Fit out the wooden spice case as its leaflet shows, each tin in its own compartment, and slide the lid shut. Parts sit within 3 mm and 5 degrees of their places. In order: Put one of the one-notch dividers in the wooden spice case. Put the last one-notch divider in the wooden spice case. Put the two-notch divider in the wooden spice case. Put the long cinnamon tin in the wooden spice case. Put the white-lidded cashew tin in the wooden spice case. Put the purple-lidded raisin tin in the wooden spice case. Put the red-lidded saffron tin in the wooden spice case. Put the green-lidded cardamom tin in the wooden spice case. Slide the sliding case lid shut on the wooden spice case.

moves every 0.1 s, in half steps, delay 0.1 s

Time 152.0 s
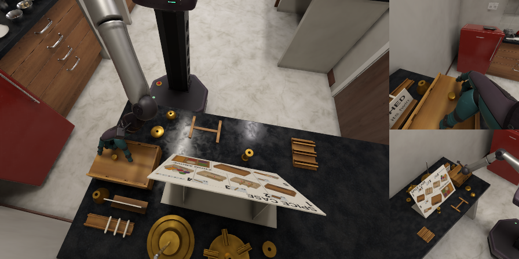C564 R430655298488584447402499521072t515488623i515606624m507544574r490541564l478540559e437560386

hold
R499496502r500499501
R499494502r500499501l501500501
R499482502
R498464504
R500436509
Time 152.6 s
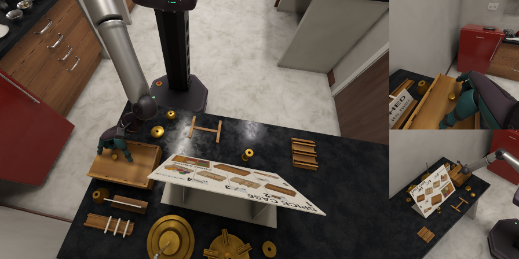C564 R430653297488584447402499521072t515488623i515606624m507544574r490540566l479539560e436558386

R502408522
R507394542
R511396565
R513408586
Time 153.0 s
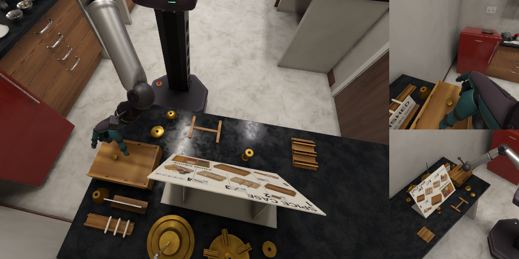C564 R431638302488584447402500521072t515488623i515606624m507544574r490540566l479539560e432542391

R517422600e468410548
R521436611
R522448616
R519462610
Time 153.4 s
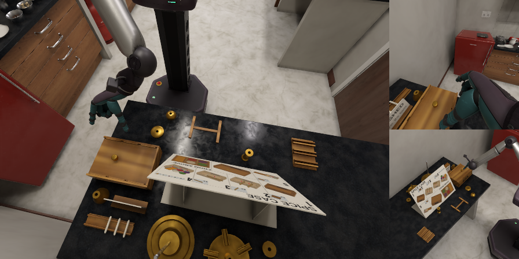C564 R435624319488584447402500521072t515488623i515606624m507544574r490540566l479539560e427526400

R516476590
R510490562
hold
hold
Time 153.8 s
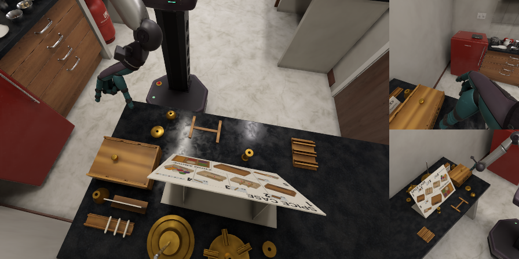C564 R437620334488584447402500521072t515488623i515606624m507544574r490540566l479539560e426520405

R500500504
hold
hold
hold
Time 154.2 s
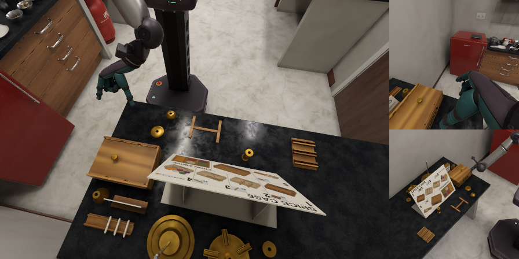C564 R438620334488584447402500521072t515488623i515606624m507544574r490540566l479539560e426519405

hold
hold
hold
hold
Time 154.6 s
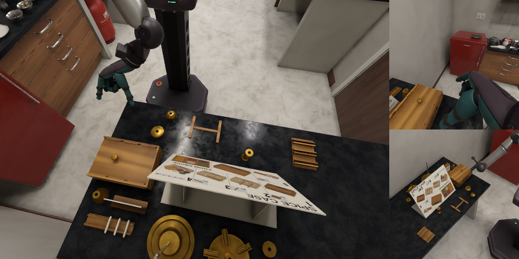C564 R438620334488584447402500521072t515488623i515606624m507544574r490540566l479539560e426519405

hold
hold
R499498502
done
